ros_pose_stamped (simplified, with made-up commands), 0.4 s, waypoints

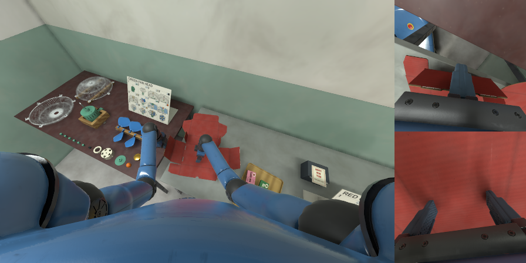R 471 18 17, 1 17 -99, -100 7 0, 94. L 485 251 81, -1 -20 -98, 100 -8 1, 0. Base. Camera 95 4 911, 54 4 -84, 7 -100 0
right_pose: {position: {x: 0.4710, y: 0.0177, z: 0.0168}, orientation: {x: -0.679, y: 0.730, z: 0.058, w: 0.062}}
right_gripper: {position: 0.0939}
left_pose: {position: {x: 0.4853, y: 0.2507, z: 0.0815}, orientation: {x: 0.730, y: 0.676, z: -0.072, w: 0.072}}
left_gripper: {position: 0.0000}
base: {forward: 0.0000, left: 0.0000, turn_left: 0.000}

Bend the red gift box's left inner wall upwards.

right_pose: {position: {x: 0.4699, y: 0.0176, z: 0.0048}, orientation: {x: -0.680, y: 0.728, z: 0.059, w: 0.064}}
left_pose: {position: {x: 0.4342, y: 0.2713, z: 0.0965}, orientation: {x: 0.731, y: 0.677, z: -0.058, w: 0.056}}
